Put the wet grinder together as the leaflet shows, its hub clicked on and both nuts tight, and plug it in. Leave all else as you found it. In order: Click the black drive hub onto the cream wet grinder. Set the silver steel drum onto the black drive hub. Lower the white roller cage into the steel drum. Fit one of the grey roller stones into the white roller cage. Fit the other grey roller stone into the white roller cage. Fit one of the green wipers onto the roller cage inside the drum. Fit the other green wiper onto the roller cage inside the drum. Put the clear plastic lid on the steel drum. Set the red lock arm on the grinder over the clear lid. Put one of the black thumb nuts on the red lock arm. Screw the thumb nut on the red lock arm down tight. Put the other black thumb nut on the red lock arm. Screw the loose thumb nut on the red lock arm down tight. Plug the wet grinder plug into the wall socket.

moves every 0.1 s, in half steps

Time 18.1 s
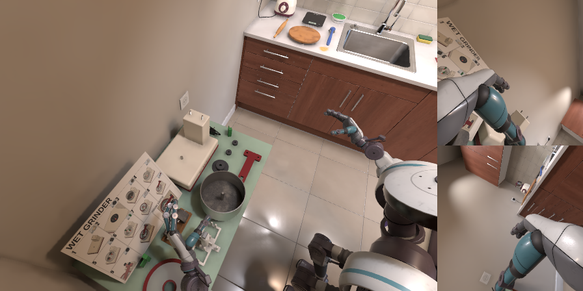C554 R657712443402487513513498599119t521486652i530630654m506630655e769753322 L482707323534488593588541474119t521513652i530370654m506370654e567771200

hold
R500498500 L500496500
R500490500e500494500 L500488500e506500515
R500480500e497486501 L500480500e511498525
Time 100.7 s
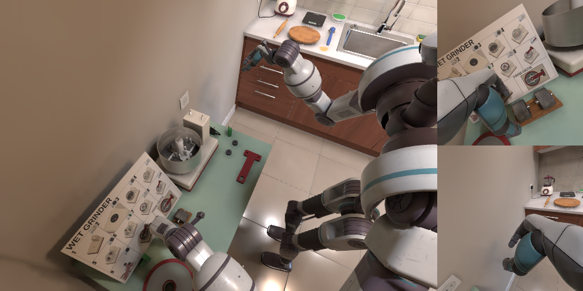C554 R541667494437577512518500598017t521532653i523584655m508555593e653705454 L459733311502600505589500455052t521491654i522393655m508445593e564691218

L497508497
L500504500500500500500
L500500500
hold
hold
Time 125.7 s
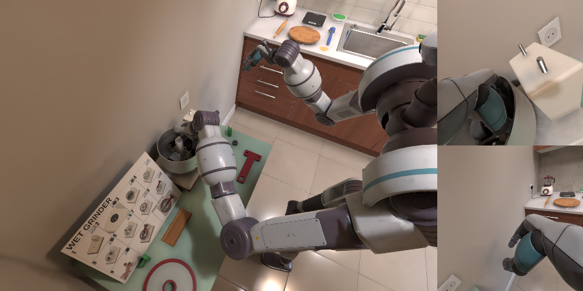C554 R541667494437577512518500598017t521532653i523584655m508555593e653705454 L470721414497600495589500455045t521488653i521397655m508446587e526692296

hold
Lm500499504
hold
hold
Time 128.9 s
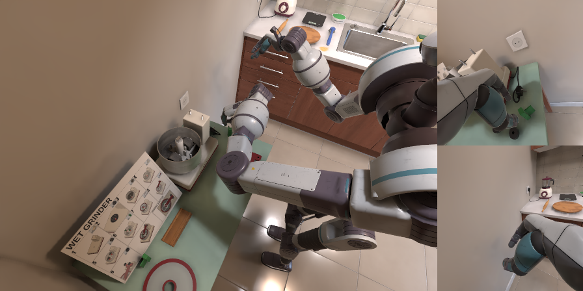C554 R555667522437577512518500598017t521532653i523584655m508555593e666701457 L528729452500600501600500502024t521473654i523412655m509446593e521667343

Le504506499
hold
L500500500
hold
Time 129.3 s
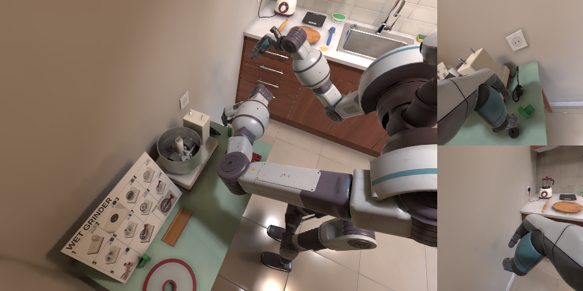C554 R555667522437577512518500598017t521532653i523584655m508555593e666701457 L528729452500600501600500502024t521473654i523412655m509446593e522668342

hold
hold
L499516502500496500500
L499532504500494500500
L499544508500494500500
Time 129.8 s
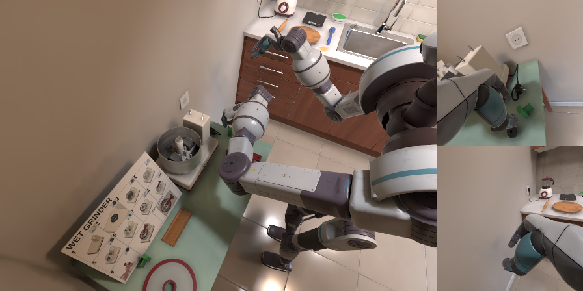C554 R555667522437577512518500598017t521532653i523584655m508555593e666701457 L528732452500600500600500504024t521473654i523412655m509446593e524670343

L496544511499496502500
R500500500 L499542510e515510512
L499534508e509506510
L500522506
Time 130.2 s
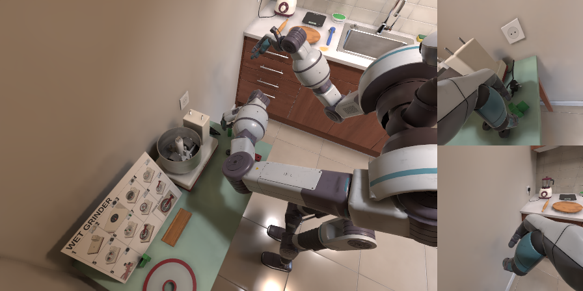C554 R555668522437577512518500598017t521532653i523584655m508555593e666701457 L528741455500600500600500506024t521473654i523412655m509446593e527672346

L501512504
L499506502
hold
hold
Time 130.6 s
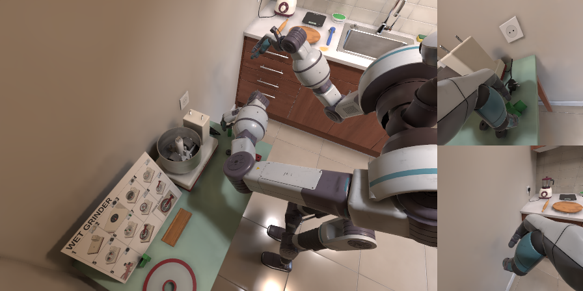C554 R555667522437577512518500598017t521532653i523584655m508555593e666701457 L528743455500600500600500506024t521473654i523412655m509446593e528673346

hold
Lt500495499i500503500
Lt500493499i500504500
Li500504500
Lt500496500i500504500
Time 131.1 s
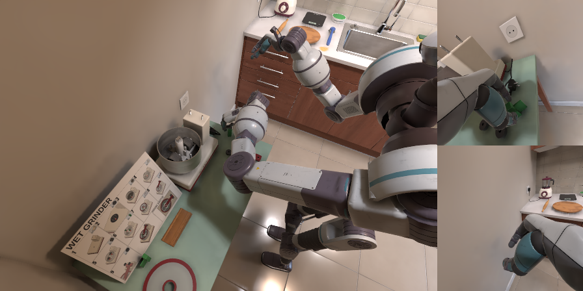C554 R555667522437577512518500598017t521532653i523584655m508555593e666701457 L528743455500600500600500506016t521467653i523415655m509446593e528673346

Li500504500
Lt500498500i501504500
Lt500497500i501504500
Lt500497500i501504500
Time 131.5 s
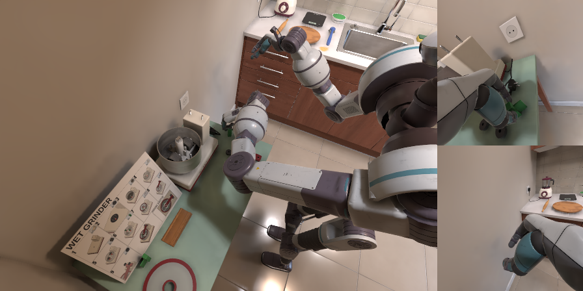C554 R555668522437577512518500598017t521532653i523584655m508555593e666701457 L528743455500600500600500506011t522464653i524420655m509446593e528673346

Lt500497500i500504500
Lt500497500i500504500
Lt500497500i500504500
Lt499500500i500499500
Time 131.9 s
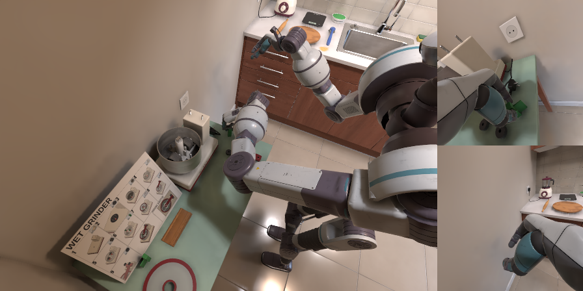C554 R555667522437577512518500598017t521532653i523584655m508555593e666701457 L528743455500600500600500506007t522462653i524423655m509446593e528673346

Lt500495499i501505499m500500499
Lt501489497i502512497m500500496
Lt502484495i503517494
Lt502484495m500500496
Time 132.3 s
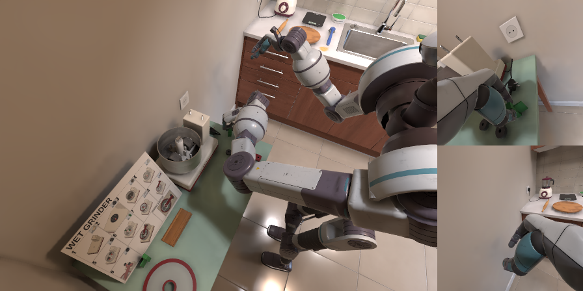C554 R555668522437577512518500598017t521532653i523584655m508555593e666701457 L528743455500600500600500506004t521460653i525425654m509446589e528673346

Lt502483495i502516494m500500496
Li502516495m500500496
Lm500500496
Lt503483495m500500496
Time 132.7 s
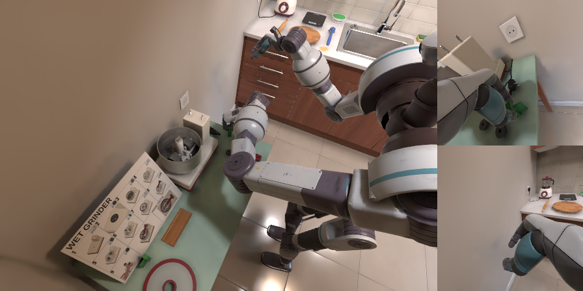C554 R555667522437577512518500598017t521532653i523584655m508555593e666701457 L528743455500600500600500506004t520460653i524425654m509445584e528673346

hold
L500486500t504483495m500500496
L500462500
L499440497500508500500
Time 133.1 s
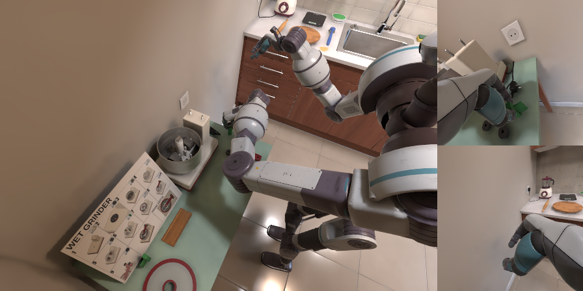C554 R555667522437577512518500598017t521532653i523584655m508555593e666701457 L528738455500600500600500506004t521460653i524425654m509445580e527672346

L497430497500522500500m500499498e460462482
L494426492500532500500e448454472
L489424488500536500500e445452462
L485430482499538497500e446454454
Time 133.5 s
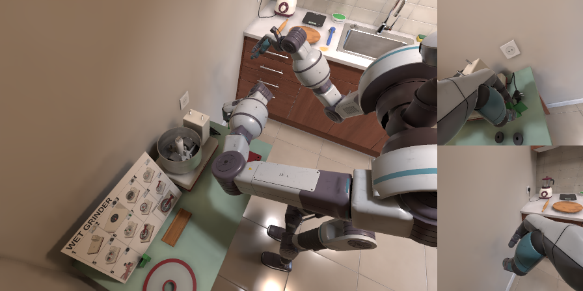C554 R555668522437577512518500598017t521532653i523584655m508555593e666701457 L526722453499600501598501483005t521460653i524425654m509444579e517663340

L481434481499540497500e446452448
L479438476499540497500e448454442
L476442473501540498500e452456437
L472446469501538498500e455456434
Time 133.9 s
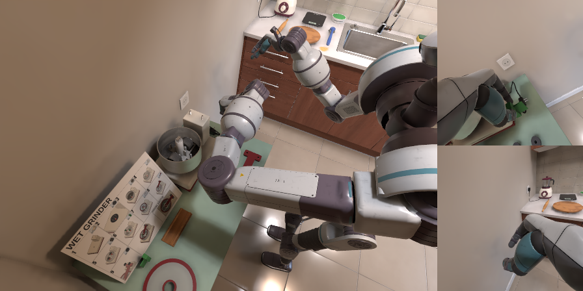C554 R555668522437576512518500598017t521532653i523584655m508555593e666701457 L522711449500600500591500458005t521460653i524425654m509444579e507653329

L471450469501538498500e458456433
L469456466501538498500
L468458464501540498500
L468460464501540498500
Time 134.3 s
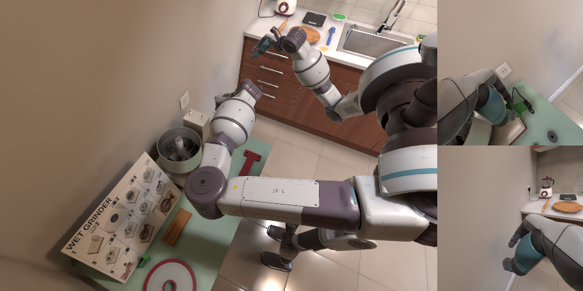C554 R555667522437576512518500598017t521532653i523584655m508555593e666701457 L515700441499600500573501432005t521460653i524425654m509444579e498645314

L466462463501538498500
L465466461501538498500e477458426
L465468461501540498500t505483495i502515495e480456428
L463470460501540498500e484460429
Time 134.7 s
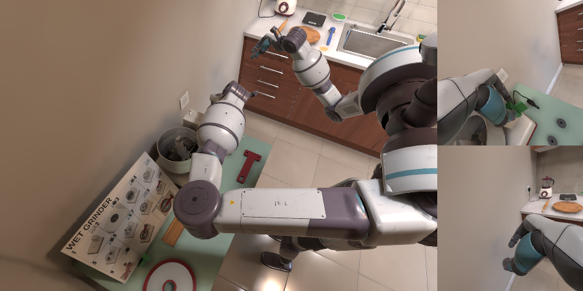C554 R555667522437576512518500598017t521532653i523584655m508555593e666701457 L509694434499600500554501416005t521460653i524425654m509444579e494636299

L462474457501538498500e487464432
L460474457501538498500
L460476457501540498500
L460476457501540498500
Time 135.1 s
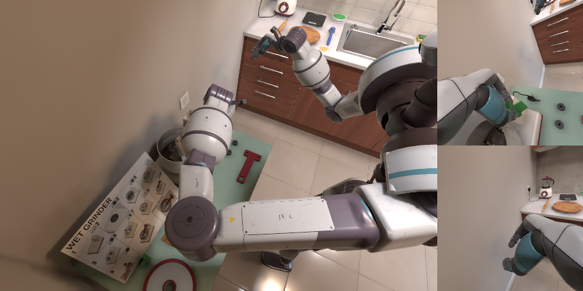C554 R555667522437576512518500598017t521532653i523584655m508555593e666701457 L501688424499600500524501403005t522460653i524425654m509444579e491629285

L459480454499538497500
L457482453499538497500
L455484453501538498500
L455488451501540498500
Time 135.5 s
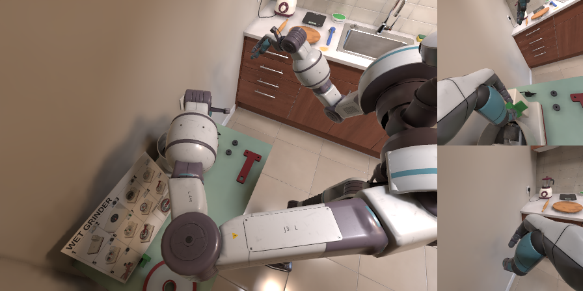C554 R555668522437577512518500598017t521532653i523584655m508555593e666701457 L492684414499600501497501400005t523460653i524425654m509444579e491624275

L454490448499540497500
L453494446499538497500e505500472
L451498445498538499500e506504477
L451504445498536499500e506510483
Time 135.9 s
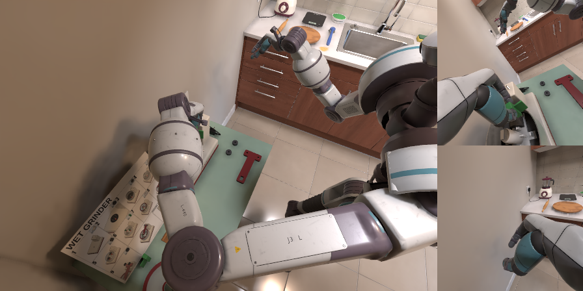C554 R555667522437576512518500598017t521532653i523584655m508555593e666701457 L483682404499600500472500404005t523460653i524425654m509444579e492624269

L456514449499534497500e504516489
L466524463499526497500
L479536480498516499500
L492538493
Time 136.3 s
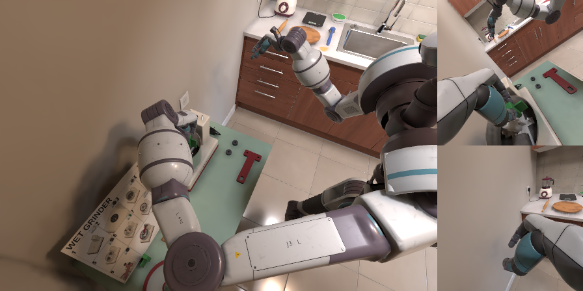C554 R555667521437577512518500598017t521532653i523584655m508555593e666701457 L477687396500600501454501411005t523460653i524425654m509444579e493628267

L496530499
L500516500
hold
hold
hold
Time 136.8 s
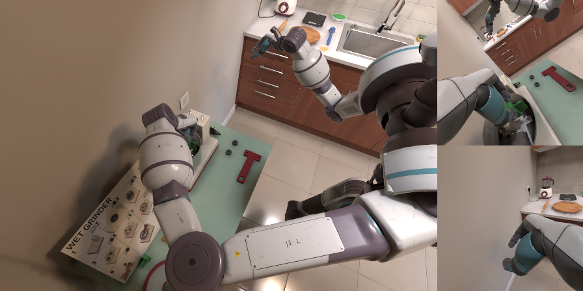C554 R555667522437577512518500598017t521532653i523584655m508555593e666701457 L476691396500600500454500411005t523460653i524425654m509444579e494630268

L503516499500504500500
L504530499500508500500
L504542499500508500500
L500542500e502516507
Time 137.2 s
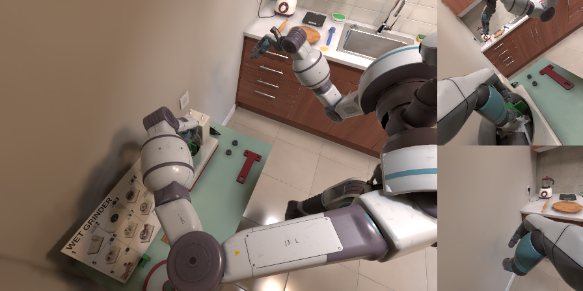C554 R555668522437577512518500598017t521532653i523584655m508555593e666701457 L477696396500600500450500413005t523460653i524425654m509444579e494633269

L500540500500502500500e502512505
L500530500
L500520500
L500514500
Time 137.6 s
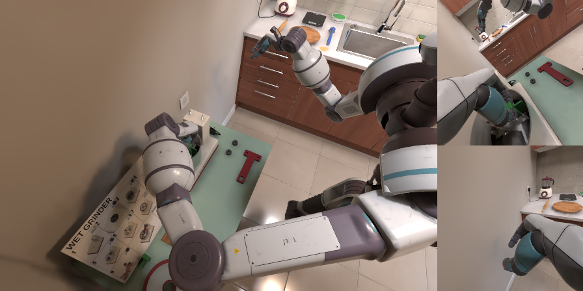C554 R555667522437577512518500598017t521532653i523584655m508555593e666701457 L477703395500600500449500414005t523460653i524425654m509444579e495636270

L500506500
Lt502483495
hold
hold
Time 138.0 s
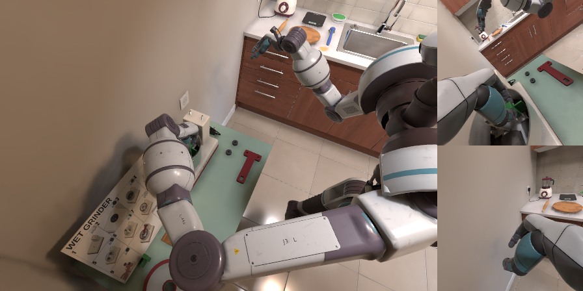C554 R555667522437577512518500598017t521532653i523584655m508555593e666701457 L477704396500600500449500414005t522460653i524425654m509444579e495636270

L497502501
L495504502
L494506504
L497508503
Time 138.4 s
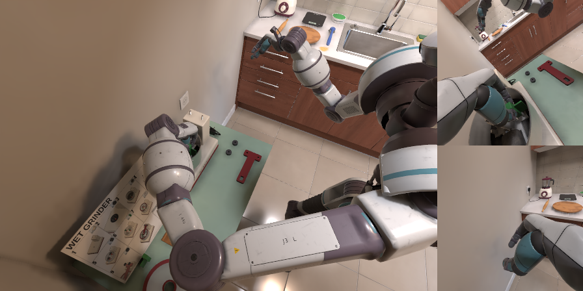C554 R555668522437577512518500598017t521532653i523584655m508555593e666701457 L476704396500600500449500414005t522460653i524425654m509444579e495637270

L499512502
L500514500
L500500500
hold
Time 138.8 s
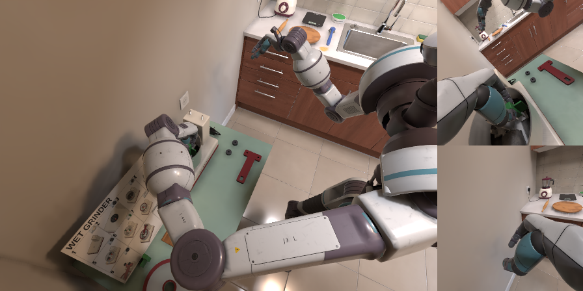C554 R555668521437577512518500598017t521532653i523584655m508555593e666701457 L476705396500600500449500414005t522460653i524425654m509444579e495637271

hold
hold
hold
hold
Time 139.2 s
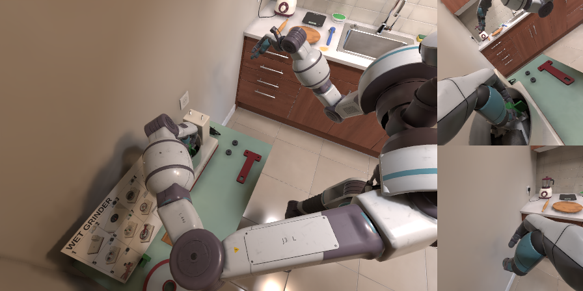C554 R555668522437577512518500598017t521532653i523584655m508555593e666701457 L476705396500600500449500414005t522460653i524425654m509444579e495637271

hold
L497504501
L497506501
L499506497
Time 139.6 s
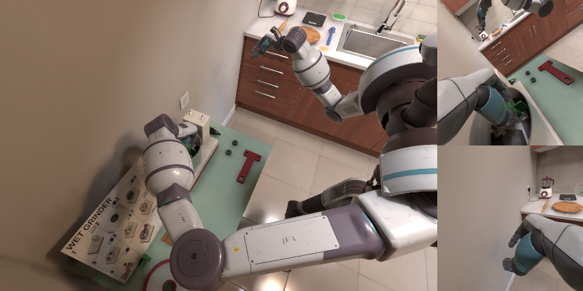C554 R555667522437577512518500598017t521532653i523584655m508555593e666701457 L476705396500600500449500414005t522460653i524425654m509444579e495637271

hold
L501508498
L502508501
hold
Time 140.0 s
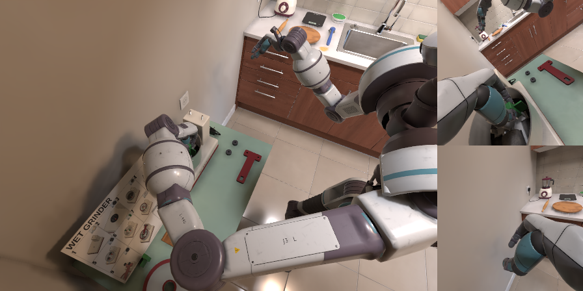C554 R555667521437577512518500598017t521532653i523584655m508555593e666701457 L476705396500600500449500414004t522460653i524425654m509444579e495637271

L499508502
hold
L497506501
L498506499
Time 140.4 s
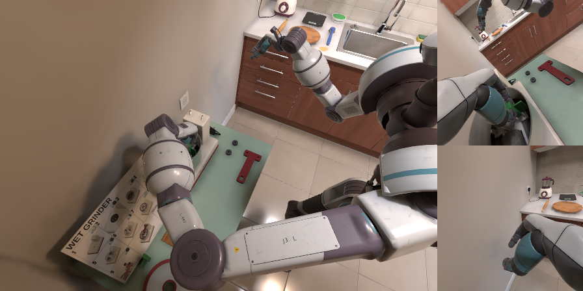C554 R555668521437577512518500598017t521532653i523584655m508555593e666701457 L476705396500600500449500414004t522460653i524425654m509444579e495637271

hold
L501508498
hold
hold
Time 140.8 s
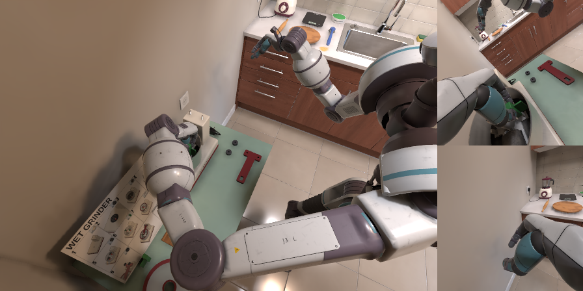C554 R555667521437577512518500598017t521532653i523584655m508555593e666701457 L476705396500600500449500414004t522460653i524425654m509444579e495637271

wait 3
L500506500
L498504499
hold
L498502499
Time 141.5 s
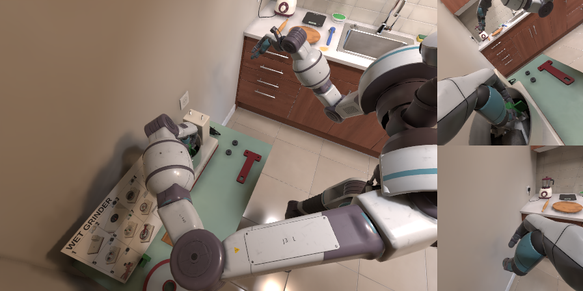C554 R555668521437577512518500598017t521532653i523584655m508555593e666701457 L476705396500600500449500414005t522460653i524425654m509444579e495637271

L501502503
hold
L503500499
L503500497
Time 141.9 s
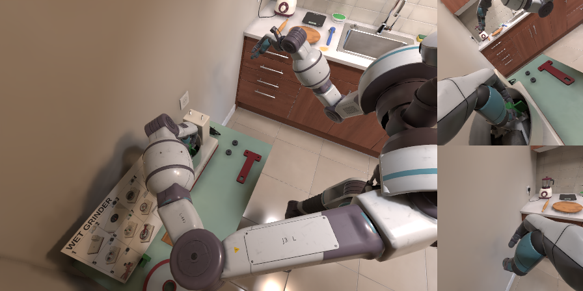C554 R555667522437577512518500598017t521532653i523584655m508555593e666701457 L476705396500600500449500414005t522460653i524425654m509444579e495637271

L502502501
L499506502
hold
L500508500t504483495
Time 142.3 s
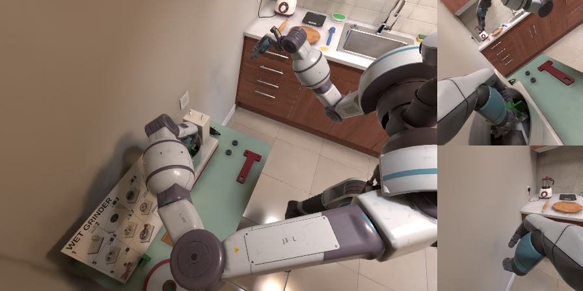C554 R555667522437576512518500598017t521532653i523584655m508555593e666701457 L476705396500600500449500414005t522460653i524425654m509444579e495638271

hold
L501506498
L499504496
hold
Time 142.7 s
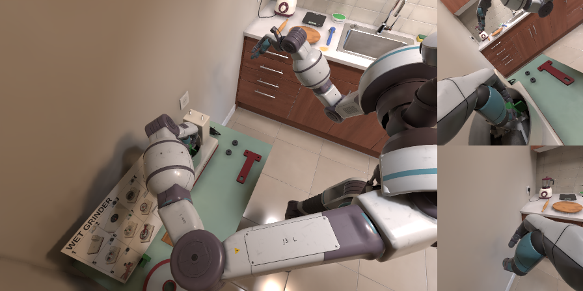C554 R555668521437577512518500598017t521532653i523584655m508555593e666701457 L476705396500600500449500414005t522460653i524425654m509444579e495638270

L496502499
L494502500
L496502499
L499500502
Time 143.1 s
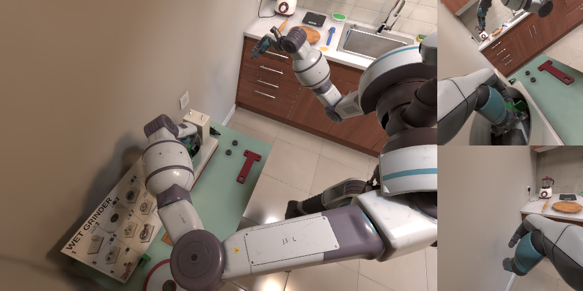C554 R555667522437577512518500598017t521532653i523584655m508555593e666701457 L476705396500600500449500414005t522460653i524425654m509444579e495638270

L499500502
L497502501
L498506499
L500508500
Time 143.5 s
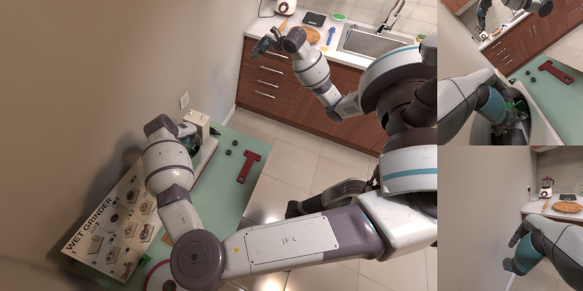C554 R555667522437577512518500598017t521532653i523584655m508555593e666701457 L475705396500600500449500414005t522460653i524425654m509444579e495638271

hold
hold
L502506501
L501504503
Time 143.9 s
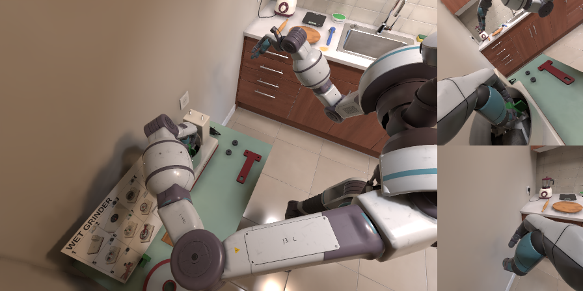C554 R555667521437577512518500598017t521532653i523584655m508555593e666701457 L476705396500600500449500414005t522460653i524425654m509444579e495638271

hold
L501504503
L503502503
hold
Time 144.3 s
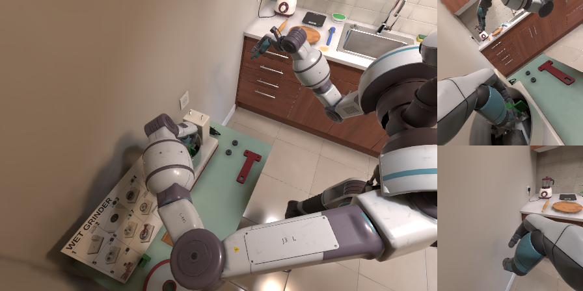C554 R555667521437577512518500598017t521532653i523584655m508555593e666701457 L476705397500600500449500414005t522460653i524425654m509444579e495638271

L502500501
L504500499
L503502499
L500506500
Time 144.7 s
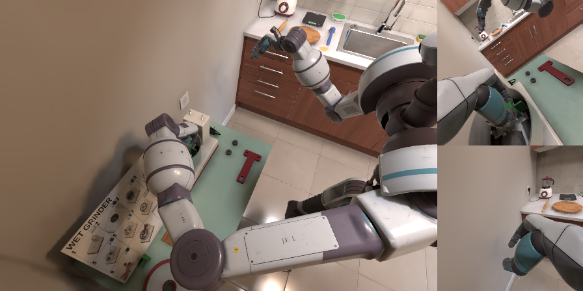C554 R555667522437577512518500598017t521532653i523584655m508555593e666701457 L476705397500600500449500414005t522460653i524425654m509444579e495638271

hold
L500508500
hold
hold
L501504496
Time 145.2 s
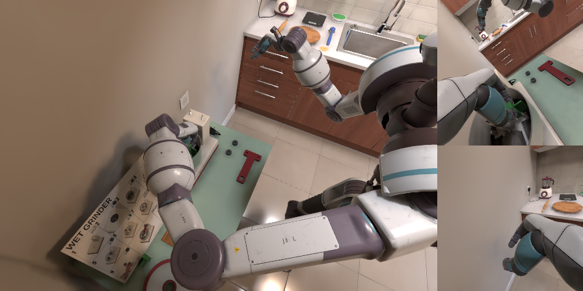C554 R555667521437577512518500598017t521532653i523584655m508555593e666701457 L476705397500600500449500414005t522460653i524425654m509444579e495638271

hold
hold
L501502498
L501502496
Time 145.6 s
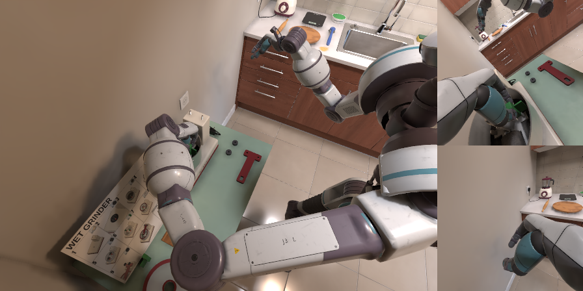C554 R555667522437577512518500598017t521532653i523584655m508555593e666701457 L477705396500600500449500414005t522460653i524425654m509444579e495638270

L499500496
L497500497
L499502497
L500506500
